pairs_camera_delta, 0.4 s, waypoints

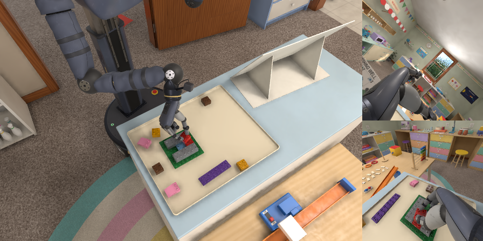R 7 54 892, 51 70 50, -69 68 -24, 7, tips 15 30 124, 16 59 126, 7 45 63, -10 43 56, -22 42 51. L 193 -456 746, -23 83 -52, -95 -7 30, 96, tips 15 12 123, 21 -106 124, 4 -106 125, -13 -107 122, -28 -104 102. Camera 1662, -3 -55 -84

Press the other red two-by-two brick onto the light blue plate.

R: position x=-40 y=+24 z=-7 rotation rx=+2.1 ry=+6.0 rz=+11.6 grip=-7 thumb thumb_x=+0 thumb_y=+7 thumb_z=-1 index index_x=+1 index_y=-7 index_z=-2 middle middle_x=+0 middle_y=+0 middle_z=+0 ring ring_x=+0 ring_y=+0 ring_z=+0 little little_x=+1 little_y=-1 little_z=+1 | L: position x=+0 y=+0 z=-1
